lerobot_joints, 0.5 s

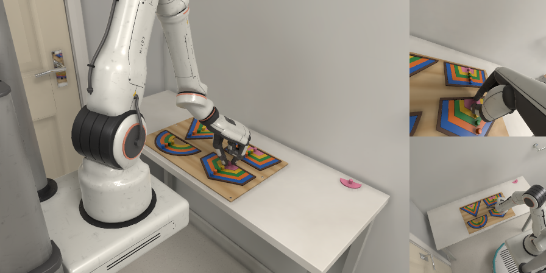R joints -19 20 138 -106 34 136, 517 59 33, 2 0 -100, 83 -56 2, 0, tips 21 52 176, 23 82 178, 9 64 89, -14 60 79, -31 60 72. Torso joints 551. Base. Camera -235 -553 690, 62 60 -51, 71 -70 3
{"j1.pos": -19.2, "j2.pos": 20.3, "j3.pos": 137.9, "j4.pos": -105.7, "j5.pos": 33.9, "j6.pos": 135.8, "grip.pos": 0, "thumb_x.pos": 21.4, "thumb_y.pos": 51.8, "thumb_z.pos": 176.3, "index_x.pos": 22.6, "index_y.pos": 82.2, "index_z.pos": 178.1, "middle_x.pos": 9.5, "middle_y.pos": 63.6, "middle_z.pos": 89.1, "ring_x.pos": -14.0, "ring_y.pos": 60.1, "ring_z.pos": 79.5, "little_x.pos": -31.1, "little_y.pos": 59.7, "little_z.pos": 71.9, "t1.pos": 550.5, "forward.pos": 0.0, "left.pos": 0.0, "turn_left.pos": 0.0}

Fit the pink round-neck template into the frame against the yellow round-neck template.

{"j1.pos": -19.2, "j2.pos": 20.3, "j3.pos": 137.9, "j4.pos": -105.7, "j5.pos": 33.9, "j6.pos": 135.8, "grip.pos": 4, "thumb_x.pos": 21.2, "thumb_y.pos": 47.9, "thumb_z.pos": 176.3, "index_x.pos": 21.8, "index_y.pos": 85.6, "index_z.pos": 178.1, "middle_x.pos": 9.5, "middle_y.pos": 62.6, "middle_z.pos": 95.6, "ring_x.pos": -14.0, "ring_y.pos": 57.6, "ring_z.pos": 86.1, "little_x.pos": -30.7, "little_y.pos": 57.7, "little_z.pos": 76.5, "t1.pos": 550.5, "forward.pos": 0.0, "left.pos": 0.0, "turn_left.pos": 0.0}
